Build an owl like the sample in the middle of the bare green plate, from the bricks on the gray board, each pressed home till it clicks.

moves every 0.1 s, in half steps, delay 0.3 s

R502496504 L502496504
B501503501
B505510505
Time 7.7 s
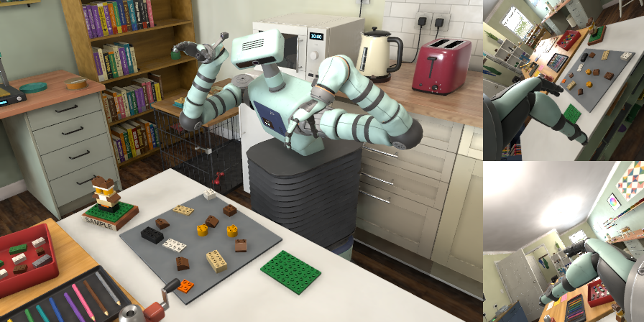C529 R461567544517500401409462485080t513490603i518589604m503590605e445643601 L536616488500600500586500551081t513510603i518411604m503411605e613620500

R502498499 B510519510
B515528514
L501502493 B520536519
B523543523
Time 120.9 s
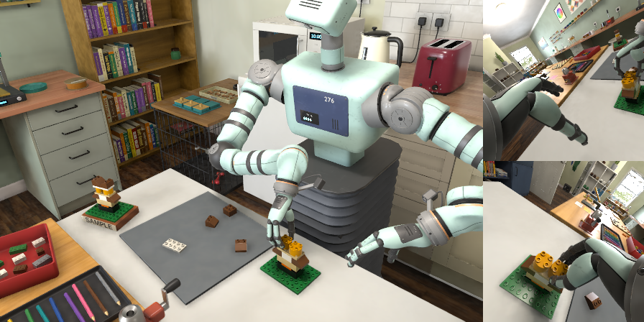C529 R520663439519596480427500431026t513518605i518557606m503556606e480641517 L558637393465591520592530526081t513510603i518411604m503410605e653617430

Rt500499500i500501500m500501500
R499492502t500499500i500501500m500501500
R501478503501500503500t500498500i500502500m500502500
R500464500506500506500t500498500i500502500m500503500
R493470492515498513500t500495500i500507500m500507500
R487486483522498522500t500496500m500507500
R484494479521498524500t500498499i500505499e518462460
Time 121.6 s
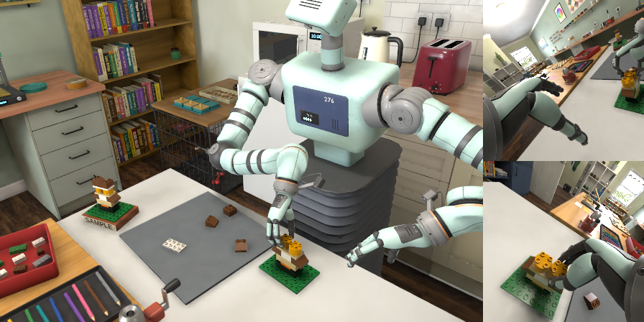C529 R520662439519596481427500431029t513516605i518558606m503558606e480640516 L558637393465591520592530526081t513510603i518411604m503410605e653617430

R483496481519498520500e506456465
R489502491510500510500t500501500e498466478
R496510500e495482493
R498512503500500500500e496494500
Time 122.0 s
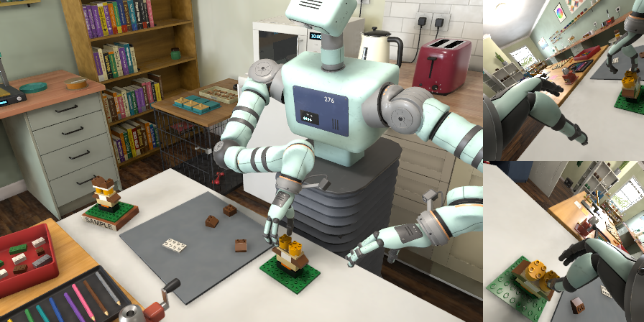C529 R518658436507600493428500431040t513512605i518565606m503565606e484634508 L558637393465591520592530526081t513510603i518411604m503410605e653617430

R501510503
R501512503
R499514502
R499514502
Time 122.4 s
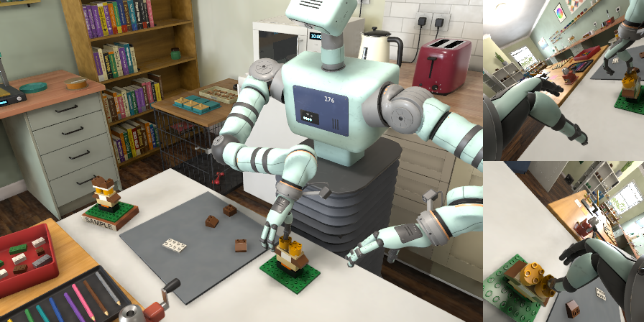C529 R516659434500600500428500430040t513513605i518566605m503566606e483630506 L558637393465591520592530526081t513510603i518411604m503410605e653616430

R499518502
hold
hold
R499510502
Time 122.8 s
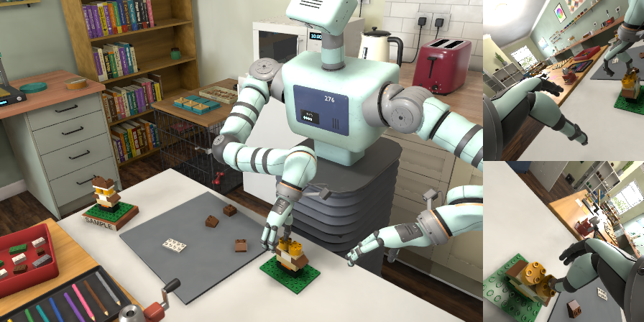C529 R516660434501600500428501430040t512513604i518566605m503566606e483630506 L558637393465591520592530526081t513510603i518411604m503410605e653617430

R500502504
R500492504
R500482504
R500480504
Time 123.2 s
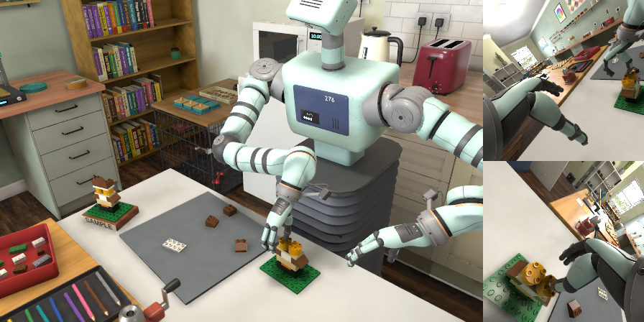C529 R516660434502600501428502430040t512513604i518566605m503566606e484630506 L558637393465591520592530526081t513510603i518411604m503410605e653617430

hold
hold
hold
hold
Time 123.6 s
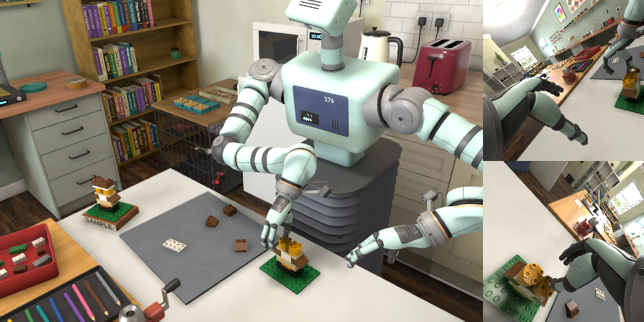C529 R516658434500600500428501430040t513513605i518566605m503566606e483629505 L558637393465591520592530526081t513510603i518411604m503410605e653617430

Rt500497500i499503501m500496498
Rt500490501i498511502m500482489
Rt500482500i496518500m501476476
Rt500480499i496518498m502477464
Rt500485498i497512497m502488469
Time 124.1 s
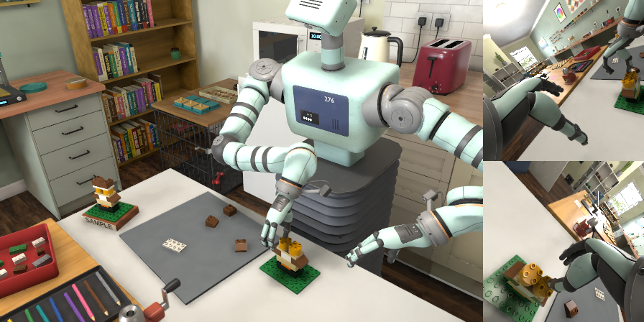C529 R516658434500600500428500430041t513512605i518568606m503563605e483629506 L558637393465591520592530526081t513510603i518411604m503410605e653617430

Rm501495481
Rm500499493
Rm500500497
Rm500500499
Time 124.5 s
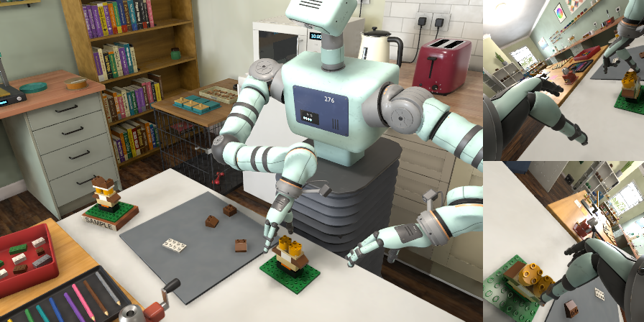C529 R516658434500600500428500430057t513492604i514587605m505538570e483629506 L558637393465591520592530526081t513510603i518411604m503410605e653617430

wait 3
R482500511498498499500t500509500i499494500
R462504518495496497500t500513497i499489494
R441508526494494494500t500516490i500488492
R426512534495492493500t500513488i500489487
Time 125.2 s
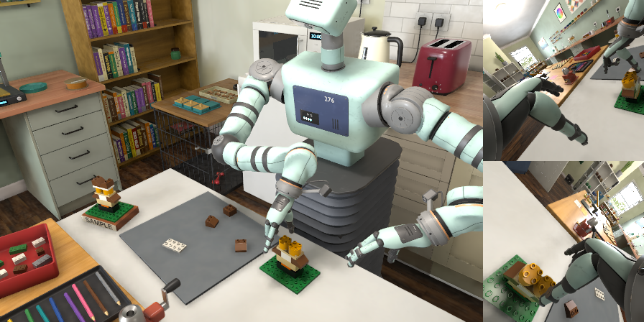C529 R516658434500600500428500430060t513489603i513587605m505537563e483629506 L558637393465591520592530526081t513510603i518411604m503410605e653617430

R415514537493492492500t500509491i500492492
R409514538492492493500t500506499i501493498m500500499e429500577
R407516539494492494500t500499499i500500498m500500499
R407518539495492493500t500501499i500500499
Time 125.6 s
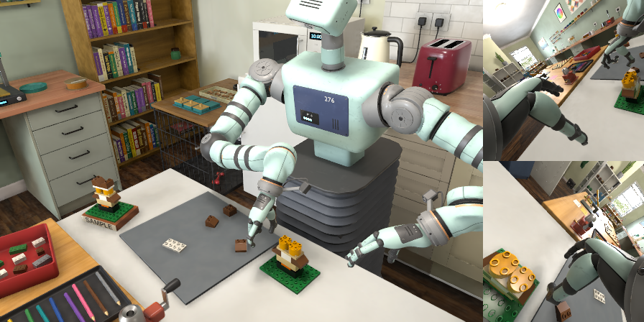C529 R506660438503600497431500428038t513505598i513574599m505537563e472632516 L558637393465591520592530526081t513510603i518411604m503410605e653617430

R406518541493492492500t500510498i501490497m500500499
R406518541493492492500t500499498i500500499m500500501
R407520539495492493500t500503498i500496498
R408522537495492493500t500496499i499505500
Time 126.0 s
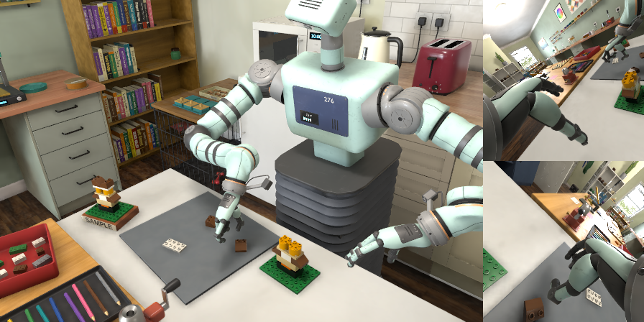C529 R483664447510599492436500423029t513510592i513568592m505537562e458632534 L558637393465591520592530526081t513510603i518411604m503410605e653617430

R408522537493492492500
R409524538493492492500t500498500
R427524532494492494500i500501500
R448520523496494495500
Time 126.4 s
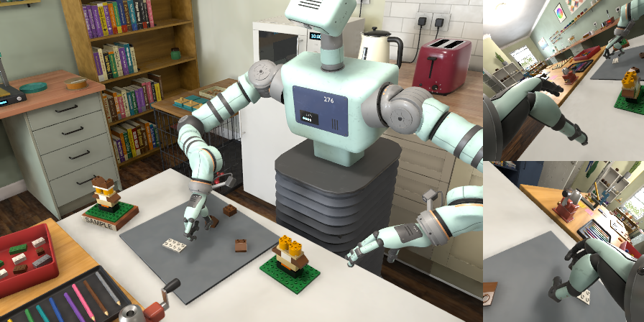C529 R465669454516598489441500419024t513514591i513564591m505537562e451630552 L558637393465591520592530526081t513510603i518411604m503410605e653617430

R469516514498496496500
R484510507
R495504504498500499500
hold
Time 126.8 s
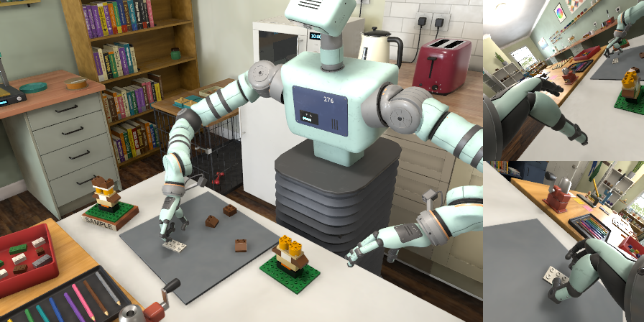C529 R446675461523596486446500416027t513512591i513567591m505537563e449629562 L558637393465591520592530526081t513510603i518411604m503410605e653617430

hold
hold
hold
hold
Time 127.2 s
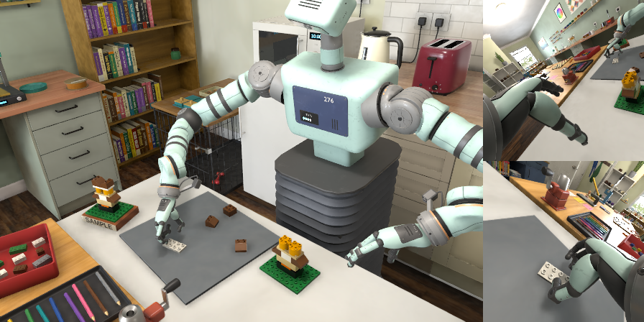C529 R444677462524596485447500415027t513512591i513567591m505537563e449629563 L558637393465591520592530526081t513510603i518411604m503410605e653617430

R502498501
R503498499
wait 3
R500520504
R500542504
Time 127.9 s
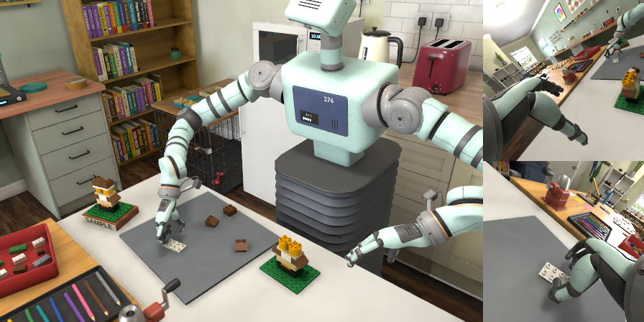C529 R444677462524596485447500415027t513512591i513567591m505537563e449629563 L558637393465591520592530526081t513510603i518411604m503410605e653617430

R501536503
R502520501
R501510503
hold
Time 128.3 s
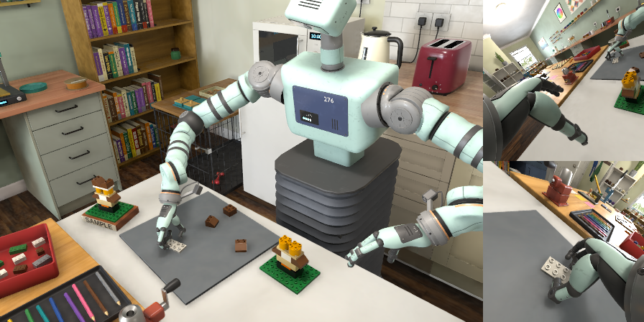C529 R444683462524596485447500415027t513512591i513567591m505537563e450631562 L558637393465591520592530526081t513510603i518411604m503410605e653617430

R501500503
hold
hold
Rt500503500i500497500
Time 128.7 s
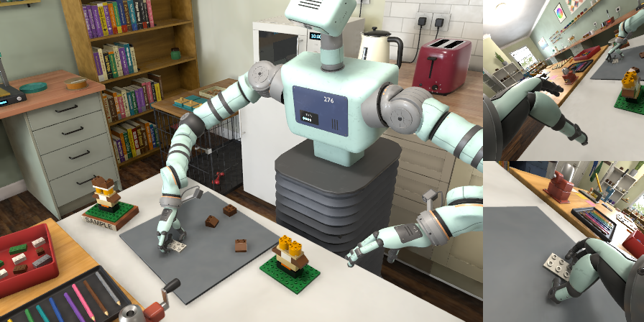C529 R444685462524596485447500415027t513512591i513567591m505537563e451633562 L558637393465591520592530526081t513510603i518411604m503410605e653617430

Rt501505500i501495500
hold
Ri501495500
Ri500495500
Rt500501500i500495500
Rt499496500i500495500
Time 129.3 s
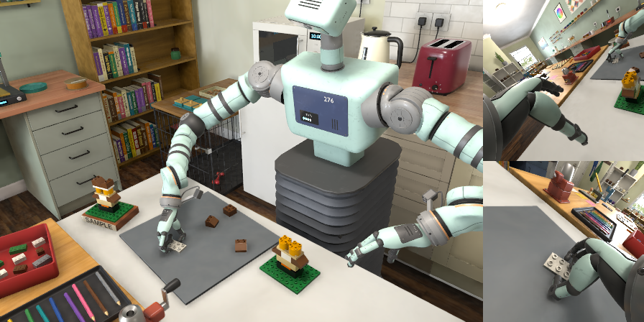C529 R444686462524596485447500415021t514516590i514562591m505537563e451633562 L558637393465591520592530526081t513510603i518411604m503410605e653617430

Rt500499500i500499500m500500499
Rt500503499i500498499m500500497
Ri500499499
Rt500506499i500497499m500500497
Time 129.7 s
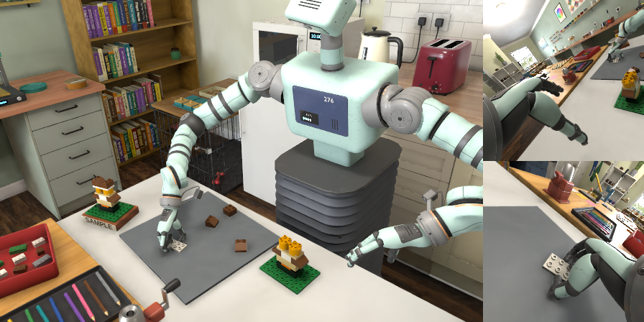C529 R444686462524596485447500415019t513515591i514557592m505537563e451633562 L558637393465591520592530526081t513510603i518411604m503410605e653617430

Ri501496499m500500497
hold
Rm500500497
hold
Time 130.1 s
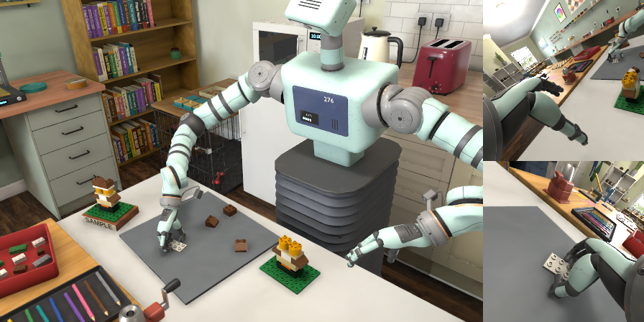C529 R444685462524596485447500415017t514518590i514558591m505537559e451633562 L558637393465591520592530526081t513510603i518411604m503410605e653617430

R502496501
R504486500m500501498
R510476499
R524464495500502500500
R542454487500504500500
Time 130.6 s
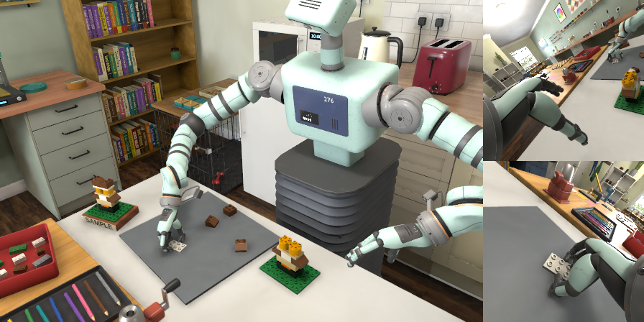C529 R444685462524596485447500415016t514519591i515558592m505537556e451633562 L558637393465591520592530526081t513510603i518411604m503410605e653617430

R564448481500506500500e498492476
R581448475500506500500
R589454472500508500500
R592458472500508500500
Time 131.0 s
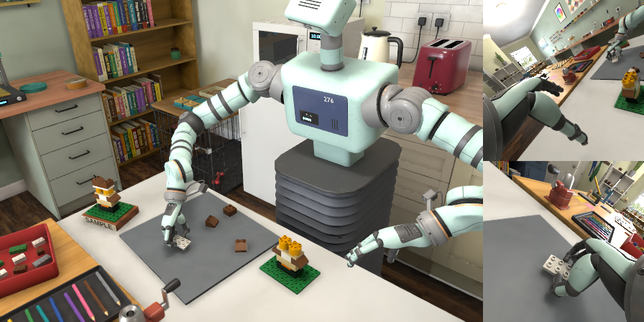C529 R450679460523596485446500416016t514519591i515558592m505538554e450632561 L558637393465591520592530526081t513510603i518411604m503410605e653617430

R593460470500508500500
R595464471501508498500
R595468471499508497500
R595470471498508499500
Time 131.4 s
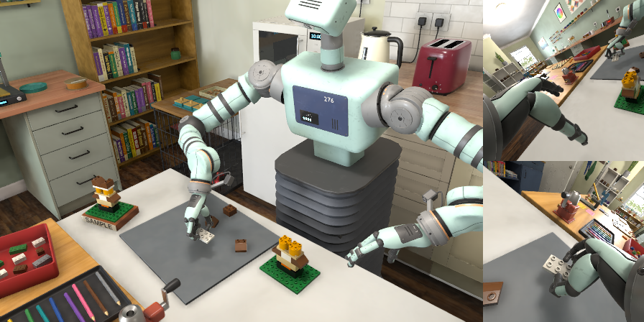C529 R469669454522596483441500419016t514519591i515558592m505538554e452633552 L558637393465591520592530526081t513510603i518411604m503410605e653617430

R596474472500508500500
R596476472500508500500
R597480470500508500500e557502424
R595484471500508500500
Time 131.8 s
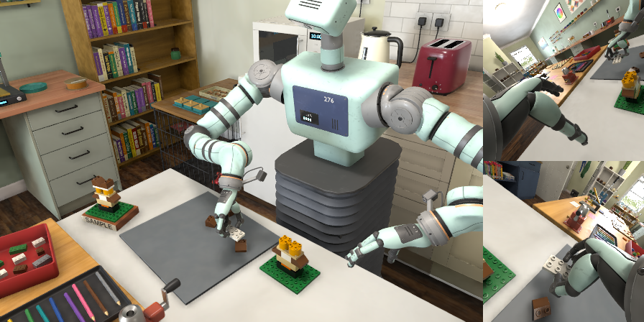C529 R490662447522596482436500424016t514519591i515558592m505538554e459636537 L558637393465591520592530526081t513510603i518411604m503410605e653617430

R586492475500506500500
R574500480498506499500
R552506486t501502499i500495498
R529510493500502500500
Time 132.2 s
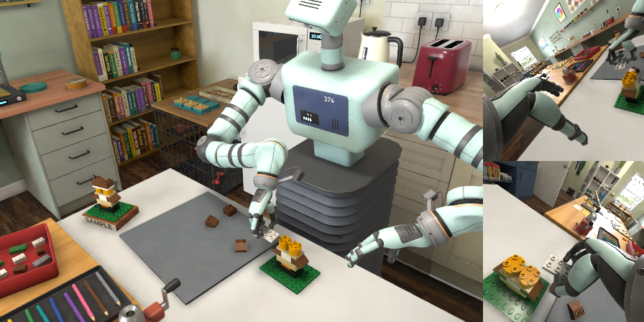C529 R511658439520596481431500428016t514519591i515558592m505538554e472637520 L558637393465591520592530526081t513510603i518411604m503410605e653617430

R514510499500502500500
hold
R501500503
hold
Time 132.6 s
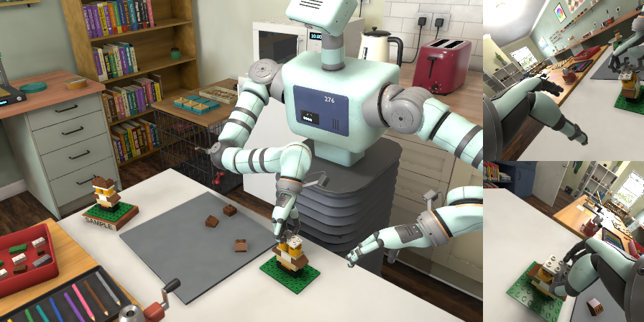C529 R523660436519596480428500430017t515519591i514558592m505538554e482638513 L558637393465591520592530526081t513510603i518411604m503410605e653617430

hold
hold
hold
hold
